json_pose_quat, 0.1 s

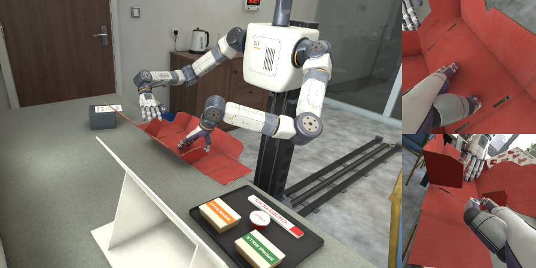R 547 -255 814, 6 19 -98, 28 94 20, 41, tips 52 93 68, 27 143 97, 5 154 102, -20 147 93, -40 123 85. L 538 107 810, 2 24 -97, -3 97 24, 76, tips 32 -62 112, 27 -147 93, 1 -159 94, -20 -143 99, -40 -123 85. Base. Camera 1162 823 1366, -58 -69 -44, -78 62 6
{"right": {"position": [0.547, -0.255, 0.814], "rotation": [0.017, 0.143, 0.985, 0.098], "gripper": 0.041, "thumb": [0.052, 0.093, 0.068], "index": [0.027, 0.143, 0.097], "middle": [0.005, 0.154, 0.102], "ring": [-0.020, 0.147, 0.093], "little": [-0.040, 0.123, 0.085]}, "left": {"position": [0.538, 0.107, 0.810], "rotation": [0.010, -0.013, 0.992, 0.121], "gripper": 0.076, "thumb": [0.032, -0.062, 0.112], "index": [0.027, -0.147, 0.093], "middle": [0.001, -0.159, 0.094], "ring": [-0.020, -0.143, 0.099], "little": [-0.040, -0.123, 0.085]}, "base": [0.000, 0.000, 0.000]}

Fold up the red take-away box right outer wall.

{"right": {"position": [0.501, -0.278, 0.808], "rotation": [0.029, 0.221, 0.968, 0.116], "thumb": [0.051, 0.093, 0.067], "ring": [-0.018, 0.145, 0.097], "little": [-0.041, 0.123, 0.085]}, "left": {"position": [0.535, 0.113, 0.795], "rotation": [-0.001, -0.010, 0.988, 0.155], "gripper": 0.061, "thumb": [0.031, -0.061, 0.113], "index": [0.027, -0.148, 0.092], "middle": [0.003, -0.148, 0.107], "ring": [-0.017, -0.135, 0.107]}}
